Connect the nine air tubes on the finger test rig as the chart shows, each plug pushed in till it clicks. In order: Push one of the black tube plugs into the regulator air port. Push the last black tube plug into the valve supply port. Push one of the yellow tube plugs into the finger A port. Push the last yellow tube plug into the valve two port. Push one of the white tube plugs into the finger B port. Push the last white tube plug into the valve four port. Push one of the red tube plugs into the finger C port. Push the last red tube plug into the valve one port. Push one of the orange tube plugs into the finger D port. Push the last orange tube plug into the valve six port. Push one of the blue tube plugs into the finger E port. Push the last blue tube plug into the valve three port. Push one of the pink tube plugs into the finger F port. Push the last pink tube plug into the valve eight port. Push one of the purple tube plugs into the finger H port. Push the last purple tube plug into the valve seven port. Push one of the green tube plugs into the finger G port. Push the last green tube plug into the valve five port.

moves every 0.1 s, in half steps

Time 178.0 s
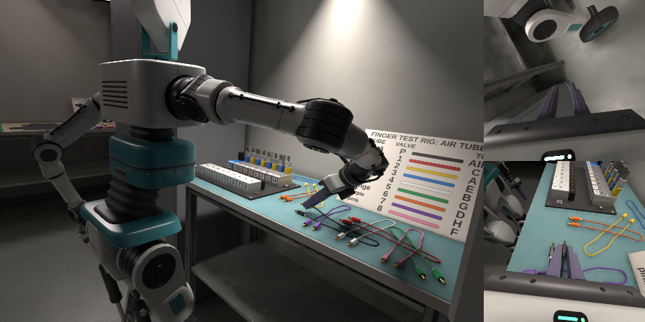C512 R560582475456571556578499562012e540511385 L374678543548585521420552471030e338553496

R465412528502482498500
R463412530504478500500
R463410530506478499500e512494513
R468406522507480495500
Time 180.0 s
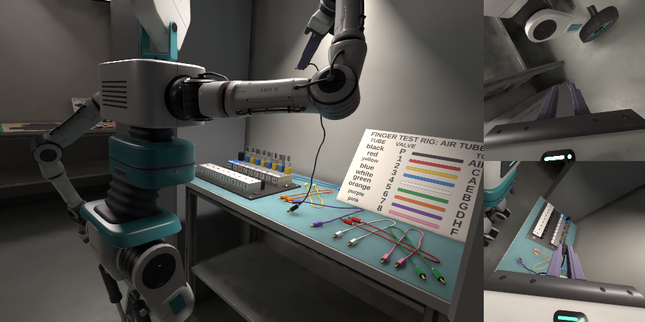C512 R547473478484566574552442563012e547496396 L374678543548585521420552471030e338553496

R503402506525510491500
R502440504515506494500
R502480500
hold
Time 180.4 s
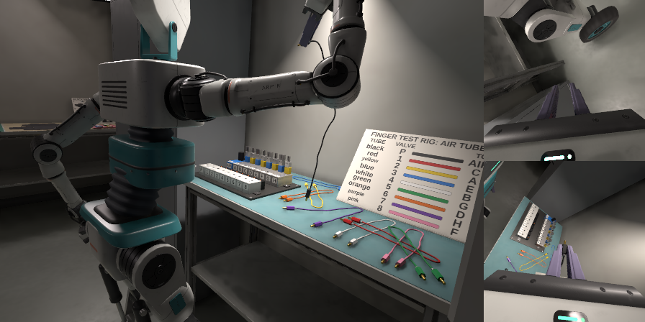C512 R547459479491557581552433553012e549492401 L374678543548585521420552471030e338553496

R500502500
hold
hold
hold
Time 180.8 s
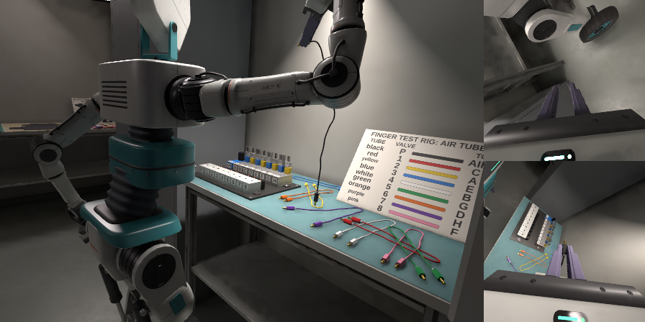C512 R547459479491557581552433553012e549492400 L374678543548585521420552471030e338553496

hold
hold
hold
hold
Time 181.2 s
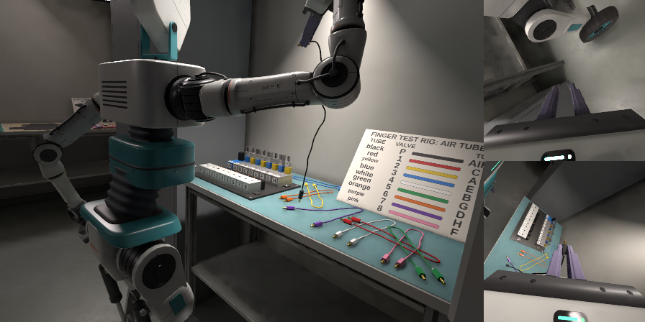C512 R547459479491557581552433553012e549492400 L374678543548585521420552471030e338553496

hold
hold
hold
hold
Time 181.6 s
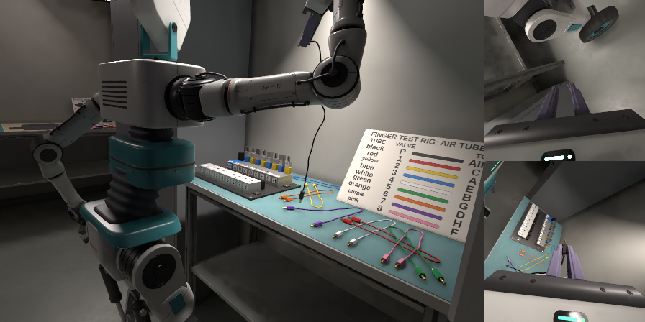C512 R547459479491557581552433553012e549492400 L374678543548585521420552471030e338553496

hold
hold
hold
hold
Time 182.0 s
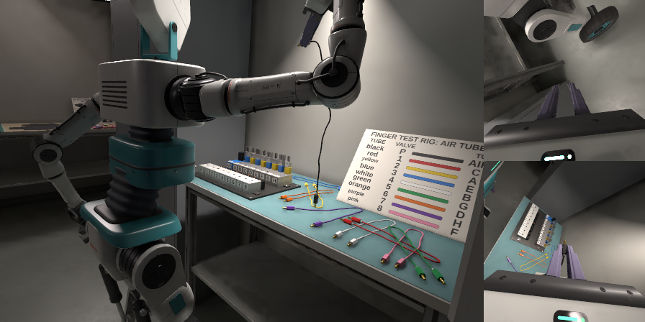C512 R547459479491557581552433553012e549492400 L374678543548585521420552471030e338553496

hold
hold
hold
hold
